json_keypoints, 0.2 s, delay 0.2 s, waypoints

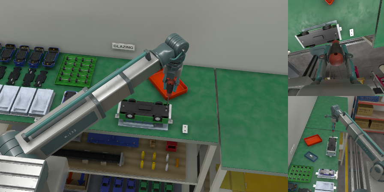R 496 -496 238, 0 0 -100, -20 -98 0, 28. Base. Camera -562 -425 1337, 67 2 -74, 9 -99 5
{"arm": {"points": [496.1, -496.0, 357.8, 500.7, -472.4, 237.8, 491.2, -519.8, 237.9]}, "base": [0.0, 0.0, 0.000]}

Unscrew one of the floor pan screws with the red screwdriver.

{"arm": {"points": [496.3, -496.2, 348.5, 496.7, -474.3, 228.5, 495.6, -517.8, 228.5]}, "base": [-0.1, -0.3, 0.000]}
